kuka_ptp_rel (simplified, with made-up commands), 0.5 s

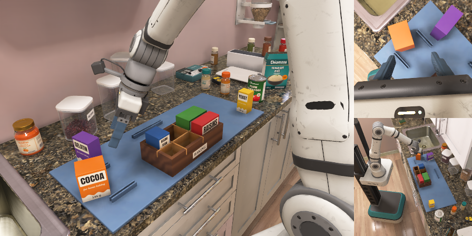R joints -19 12 122 38 38 -87, 475 230 161, 10 44 -90, 97 -24 -1, 74. Torso joints 549. Camera -93 297 503, 81 -33 -48, -39 -92 -2

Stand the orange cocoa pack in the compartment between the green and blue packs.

PTP_REL {A1 -6.36, A2 6.08, A3 -2.29, A4 7.02, A5 -0.88, A6 -11.50}
